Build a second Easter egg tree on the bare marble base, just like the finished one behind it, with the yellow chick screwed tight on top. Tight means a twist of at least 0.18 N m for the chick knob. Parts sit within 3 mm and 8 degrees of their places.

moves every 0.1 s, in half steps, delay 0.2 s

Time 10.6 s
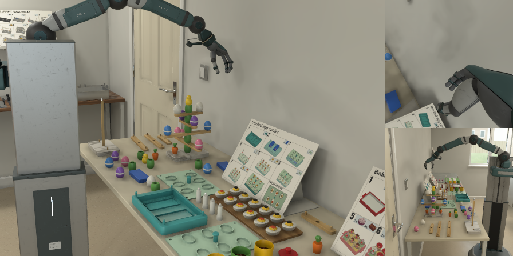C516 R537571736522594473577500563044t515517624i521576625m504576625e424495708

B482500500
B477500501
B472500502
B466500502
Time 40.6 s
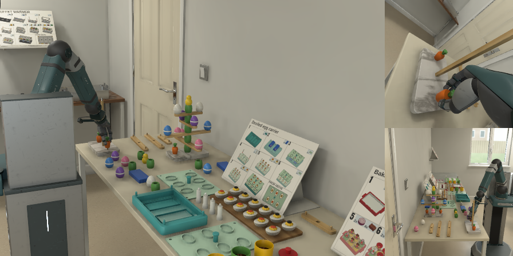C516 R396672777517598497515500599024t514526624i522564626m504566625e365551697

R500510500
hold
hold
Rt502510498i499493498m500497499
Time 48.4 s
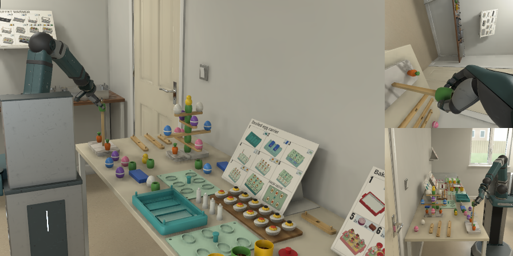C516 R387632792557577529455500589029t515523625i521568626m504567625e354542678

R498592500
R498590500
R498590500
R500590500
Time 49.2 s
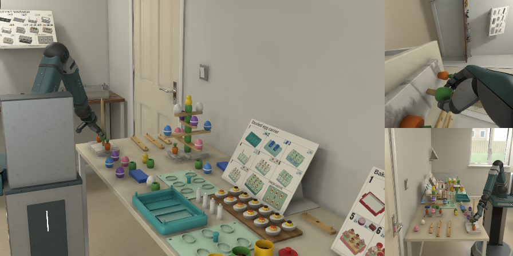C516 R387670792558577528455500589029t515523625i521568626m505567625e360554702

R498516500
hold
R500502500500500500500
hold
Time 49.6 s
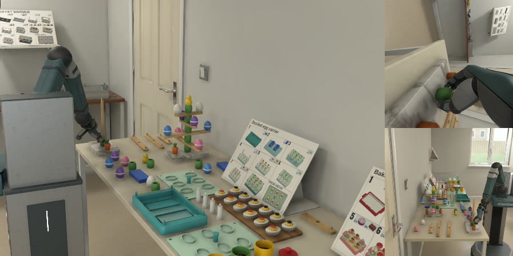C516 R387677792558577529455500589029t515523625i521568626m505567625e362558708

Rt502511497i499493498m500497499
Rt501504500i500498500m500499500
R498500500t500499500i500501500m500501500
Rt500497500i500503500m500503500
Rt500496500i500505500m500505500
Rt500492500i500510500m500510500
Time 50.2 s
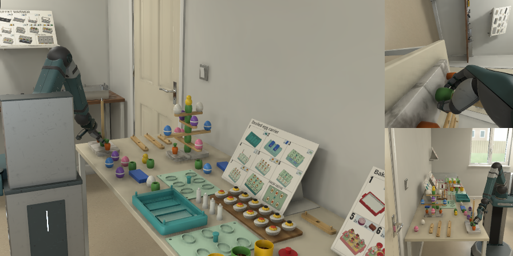C516 R387677792557577529455500589032t515521625i521569626m504568626e362558709

R500496498t500495500i500507500m500508500
R495484497
R491472495500498500500t501500500m500501500
R485458494500498502500
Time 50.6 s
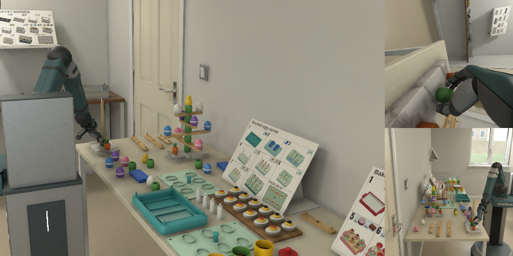C516 R387677791557577529455500589047t515515625i521578626m504578626e362558708

R481450495501500504500
R481454497499504508500
R484466499498506512500
R490480502
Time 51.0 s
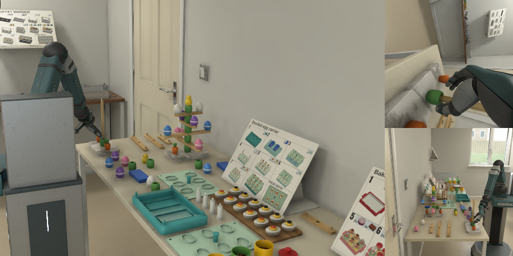C516 R383668790556578529455499589047t515515625i521578626m504578626e359553702

hold
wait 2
Ri500501500m500499499
Rt500494500i499508501m500489495
Rt500484501i497518501m500474480
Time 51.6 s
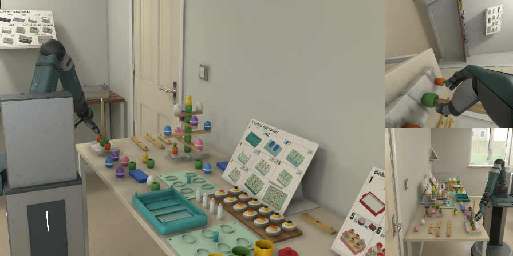C516 R382664790553580527457497590047t515515625i521578626m504578626e358551698

Rt500477499i495520499m501469461
Rt500479498i495519497m502480462
Rm501492475
Rm501499488
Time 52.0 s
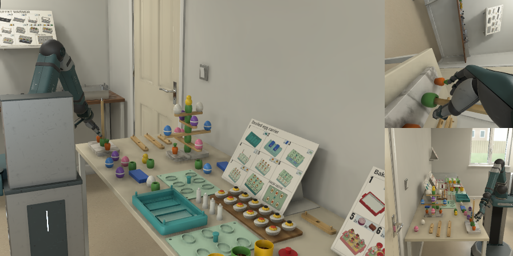C516 R382664790553580527457497590058t515500626i518595627m505551603e358551698

Rm500499494
Rm500500496
hold
R501500492501504504500t500515501i500483502
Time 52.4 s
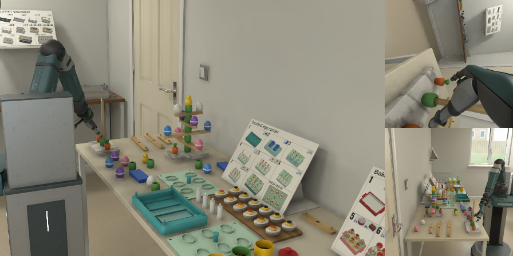C516 R382664790553580527457497590071t515488623i515606624m506544577e358551698

R500498474503508508500t500516501i500482502
R502496451506514513500t500514501i500485501
R507492428509522519500t500511500i500489500
R516492421511526520500t500513500i500489500
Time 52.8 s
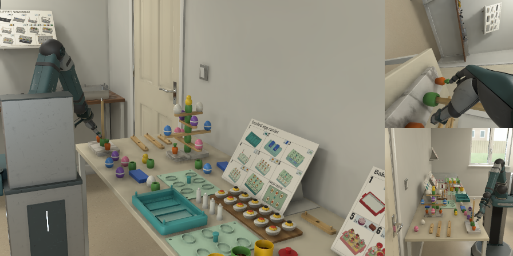C516 R382664788551582527460495591053t515500625i515592626m506544575e358550697

R525492425511528520500t500507500i500495500
R536494444509530521500t500505500i500497500m500500499
R547494466507532521500t500501500i500497500
R559496487507532521500t500503500
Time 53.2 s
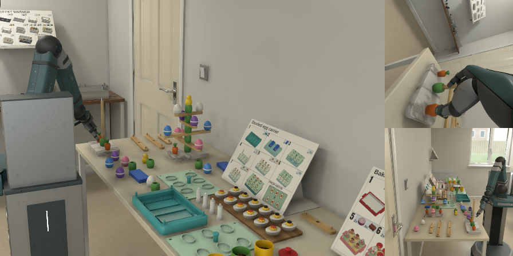C516 R384663772544586525478483596033t515513625i515579626m506544575e358546687

R566498508507532521500t500503500
R569500526507530521500t500504499i500494499
R571500541507530521500t500502500i500499500m500500501
R573500551508528523500
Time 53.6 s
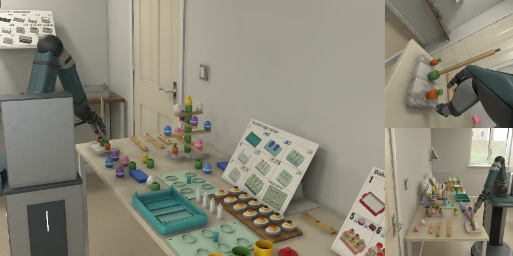C516 R395662769535591521505476597030t515515625i515577626m506544574e361545685

R570502556508528523500
R568504560510528523500
R567504562510528525500
R565504565510528525500
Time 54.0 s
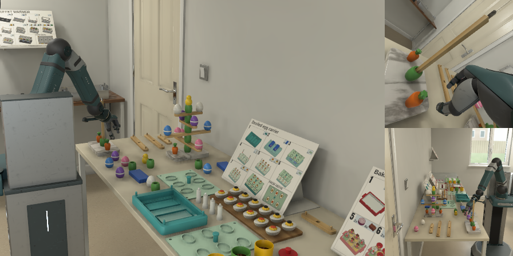C516 R410662781521596520532474591027t515517625i515576626m506544574e369551695

R565504563510526525500
R565504563510526525500
R565504563510528525500
R567506562510528525500
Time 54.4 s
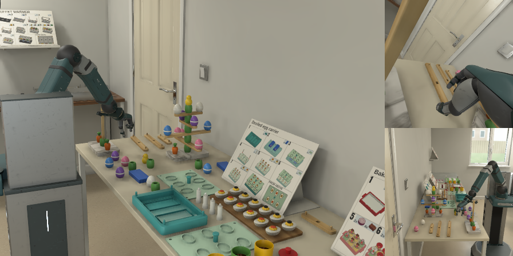C516 R422663793509597522552476582027t515517625i515576626m506544575e375557702

R566508560510526525500
R564510561510526523500
R564514561510528525500
R562520559510528525500
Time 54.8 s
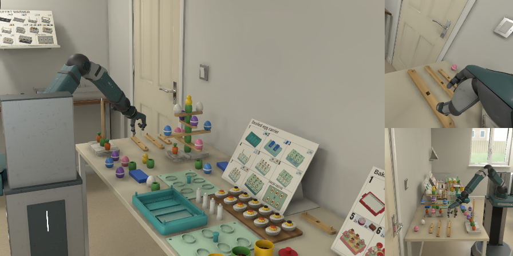C516 R435665807495596528572484568027t515517625i515576626m506544575e382567710

R560528559510528523500
R553532552509524521500
R540530538508520515500
R528522522507514509500
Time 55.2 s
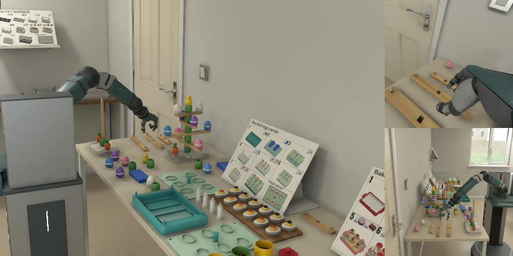C516 R448669820484592536586495551027t515517625i515576626m506544575e390583718

R513510508
hold
R500500500
hold
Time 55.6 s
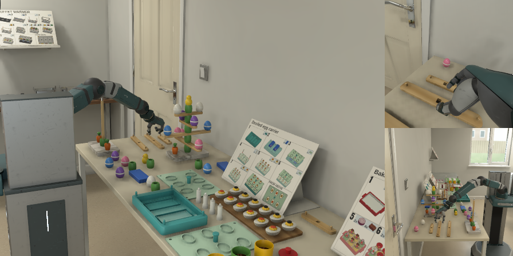C516 R454673826481589542591500541027t515517625i515576626m506544575e393593722

hold
R497518505
R495534509500498500500
R496544511
R496542511t500505500i500494500
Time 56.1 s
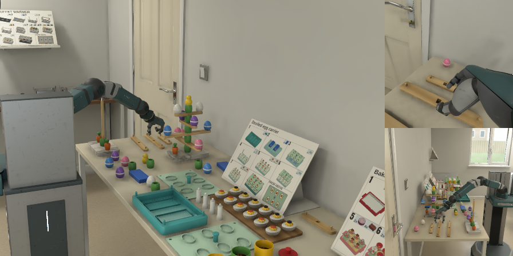C516 R454675827481589542591500542027t515517625i515576626m506544575e393594723

R495536509
R497530507t500505500i500494500
R499516504t500505500i500494500
Rt500505500i500494500
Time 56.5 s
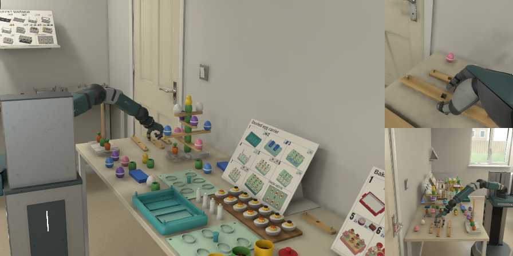C516 R453683829480589542591500542022t515521625i515572626m506544575e394601725

Rt500505500i500494500
Rt500501499i500497499
Rt500505499i501494498m500500499
Rt500509498i501490497m500500497
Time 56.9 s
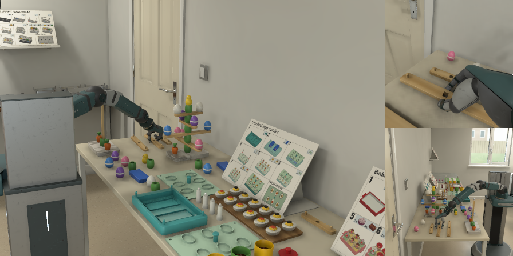C516 R453685829480589542591500543015t516525625i515567626m506544575e394603725

R500498500t500510498
R500482500m500500497
R498462498t501510498m500500497
R486438490500498500500m500500497
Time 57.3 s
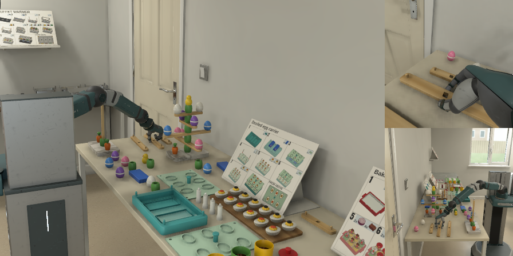C516 R452685829480589542591500543014t515525624i515565625m506544572e394603725

R471422482m500500497
R455416473500496500500
R442418467498494500500m500500497
R436418464498494500500
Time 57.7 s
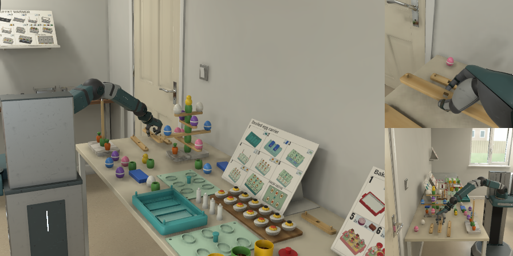C516 R450674827480589542590500543014t515525624i515565625m506544569e392592723

R435418462498494500500m500500497
R435418462498494500500
R434420464498494500500m500501497
R434420464498494502500
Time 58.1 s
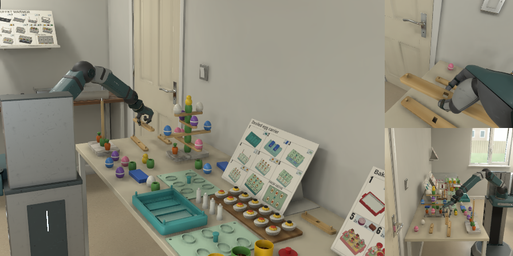C516 R437656819479589541589499547014t515525624i515565625m506544566e383572714

R433420462498494502500
R431420462500494500500
R431420462500492500500
R433420462498492500500
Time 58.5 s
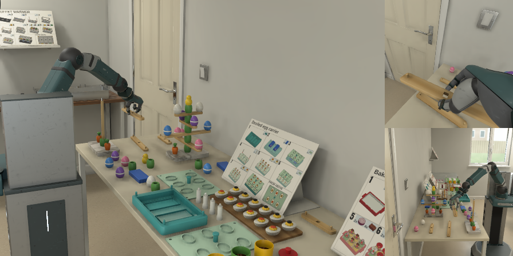C516 R424639811477589540587500550015t515525624i515565625m506545563e374558703

R433420462498492500500
R429422463498492502500
R425428461498492502500
R423446462498490500500
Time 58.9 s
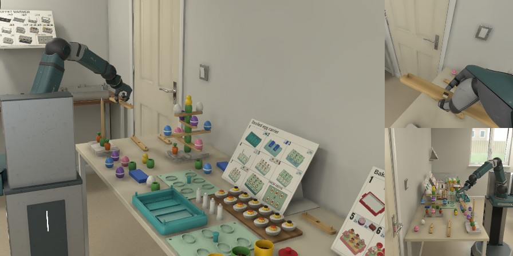C516 R410623803476589539584499555015t515525624i515565625m506545563e365547689

R425468463498488500500
R439492473498490500500
R457510483
R477512494500496500500
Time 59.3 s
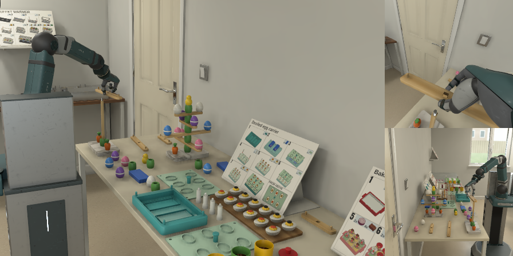C516 R395611794473589537580500560015t515525624i515565625m506545563e357542676

R490504500500498500500
hold
hold
R498508502
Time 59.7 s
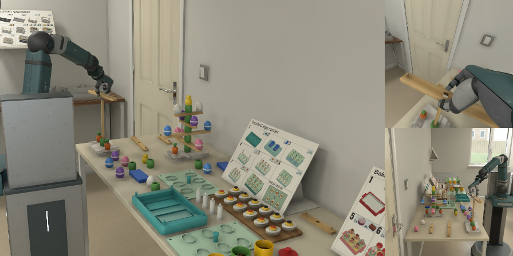C516 R389613791472589536578500563015t515525624i515565625m506545563e355541673

R496518503t501507499i501494499
R498524502t501506499i501495499m500500501
R500522502m500499502
R500518500495496497500t500505499m500499503
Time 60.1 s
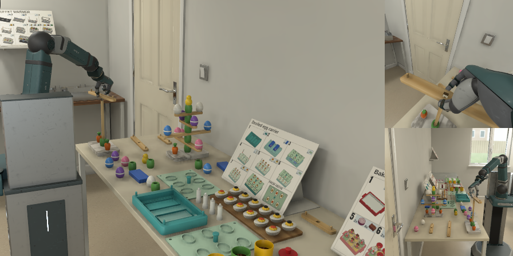C516 R389614792471589536578500563015t515525625i515566625m506545563e355541673

R498512502491490493500i500495499
R499504504486482488500t500504499i500496499m500500502
R499500504483474482500m500500502
R497498505483472480500m500500502
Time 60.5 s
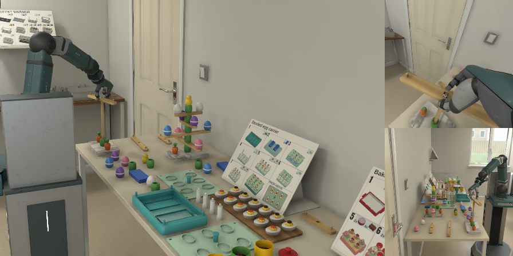C516 R388619792472591532576500566015t515525625i515566626m506544565e356542676

R497498505485470480500m500500502
R497498505485470480500
R496498503487470482500
R494498503489470481500m500500501
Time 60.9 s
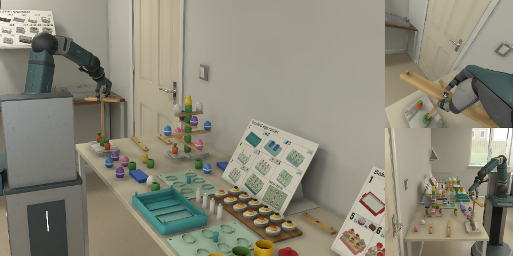C516 R388619792480597516561499579015t515525624i515566625m506544567e357543679

R494498503491468479500
R494500503491468479500
R494500501491468481500
R494500501493468479500
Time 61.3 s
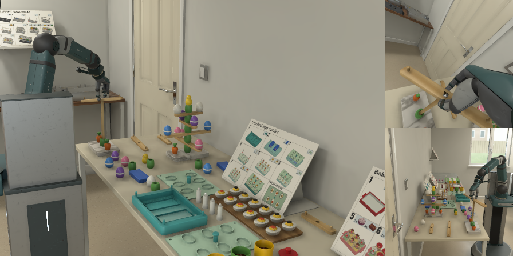C516 R388618792493600504541499591015t516525624i515567625m506544568e357544681

R494500501495468479500
R494500501497470478500
R494500499499470478500
R494500499499470478500
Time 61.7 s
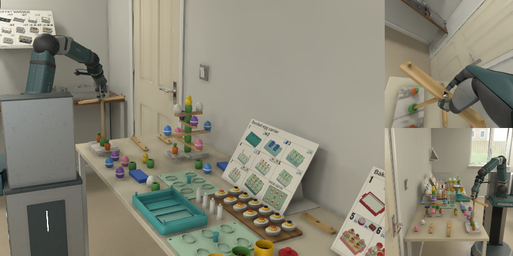C516 R388619793508600498518500598015t516525624i515567625m506544568e357544682

R494502499501470478500
R496502499500470476500
R495500497502470475500
R495502497504472475500
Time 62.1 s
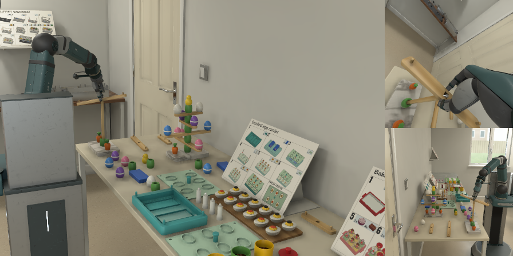C516 R387619792525597501496500600015t515525624i515566625m506544568e356543681

R495502497506472475500
R495502497508474474500
R493502497508474474500
R495504495510476472500
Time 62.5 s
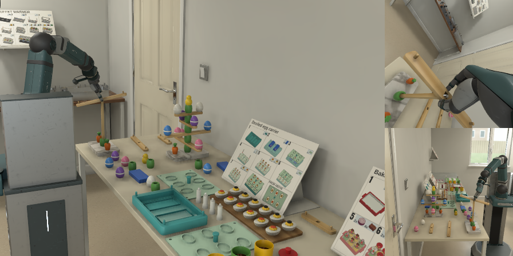C516 R387619792541590511474500597015t515525624i515566625m506544568e355542678

R495504495512476472500
R495502495512480474500
R497502496511486480500
R498502498506492489500
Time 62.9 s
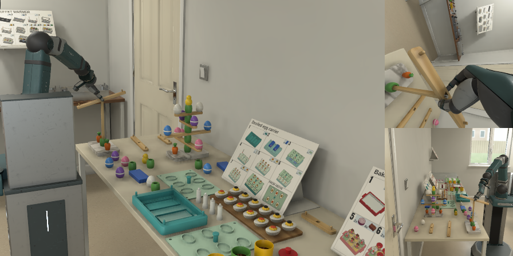C516 R387619792556579527457500590015t515525624i515566625m506544568e353541674

hold
R500500500
R500500500500500500500
hold
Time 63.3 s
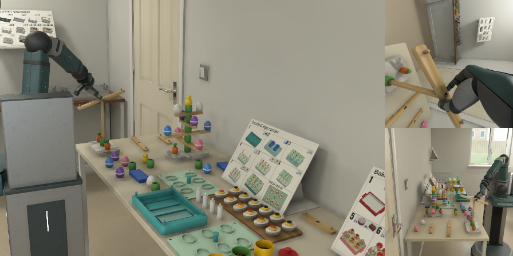C516 R386619792561572534451500587015t515525624i515566625m506544568e353541672

R502500498502500498500
hold
R502504498
R502510500500500498500
R500514500
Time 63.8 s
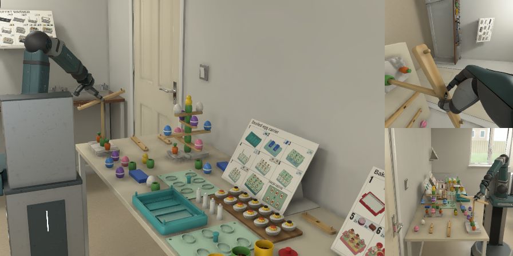C516 R387619791561571535450500587015t515525624i515566625m506544568e353541672

R500512500
R500510500500500500500
R500512500
R500514502
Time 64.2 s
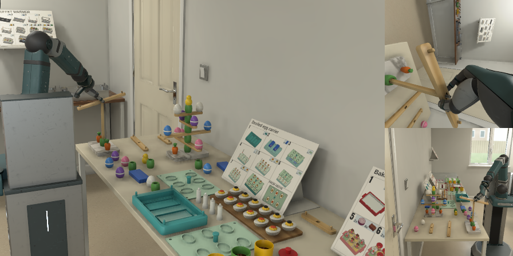C516 R387621791562570535450500587015t515525624i515566625m506544568e353541673

hold
R500502500
R500500498
hold
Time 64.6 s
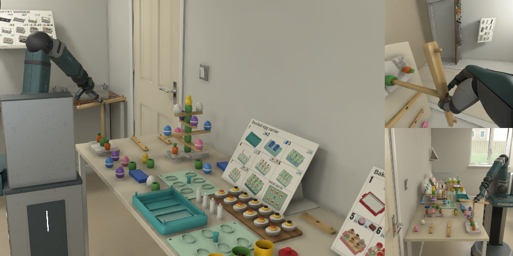C516 R387623791562570535450500587015t515525624i515566625m506544568e353541674

R500502500
R500520500
R500544500
R500566500
R500578500
R500586500
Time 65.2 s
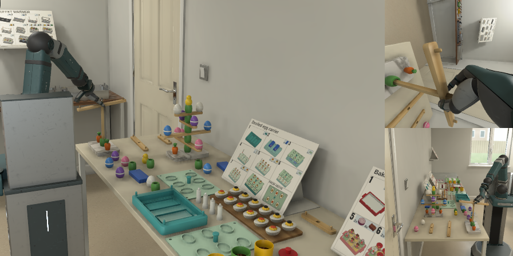C516 R387628791562570535450500587015t515525624i515566625m506544568e354542676

R500588500
R500588500
R500588500
R500586500
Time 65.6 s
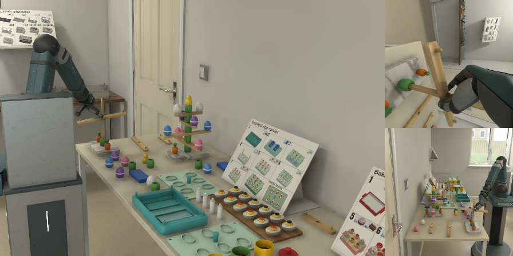C516 R387646791562570535450500587015t515525624i515566625m506544568e356546687

R498582500
R498564500
R498542500
R500520498
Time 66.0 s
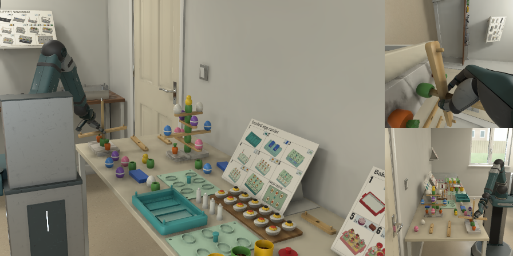C516 R387664791562570535450500587015t515525624i515566625m506544568e359552700

hold
R500500500
hold
Rt500503499i501497499
